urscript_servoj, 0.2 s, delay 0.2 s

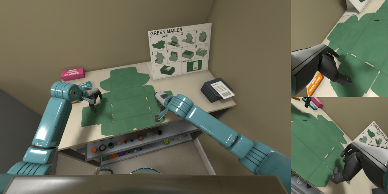R joints 27 24 -52 108 7 -67 40, 454 -72 67, 8 3 -100, 95 31 9, 29, tips 16 16 107, 16 77 107, 6 44 74. L joints 15 19 -7 103 21 -80 7, 471 256 67, -13 -4 -99, -99 10 12, 55, tips 16 1 124, 15 -96 126, 6 -43 74. Torso joints 377. Base. Head 0 54. Camera 119 0 623, 58 0 -81, 0 -100 0
servoj([0.4710, 0.4270, -0.9064, 1.8793, 0.1277, -1.1778, 0.6989]) # right
rq_move(178) # right
set_thumb([0.016, 0.016, 0.107]) # right
set_index([0.016, 0.077, 0.107]) # right
set_middle([0.006, 0.044, 0.074]) # right
servoj([0.2587, 0.3288, -0.1271, 1.8041, 0.3582, -1.4042, 0.1262]) # left
rq_move(108) # left
set_thumb([0.016, 0.001, 0.124]) # left
set_index([0.015, -0.096, 0.126]) # left
set_middle([0.006, -0.043, 0.074]) # left
set_torso([0.377])
set_base([0.000, 0.000, 0.0000])
set_head([-0.0012, 0.9504])

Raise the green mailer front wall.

servoj([0.2172, 0.4060, -1.0350, 2.0221, -0.3314, -1.0567, 0.8650]) # right
servoj([0.3962, 0.3373, -0.1966, 1.6702, 0.5654, -1.3808, -0.1155]) # left
rq_move(104) # left
set_thumb([0.016, 0.002, 0.124]) # left
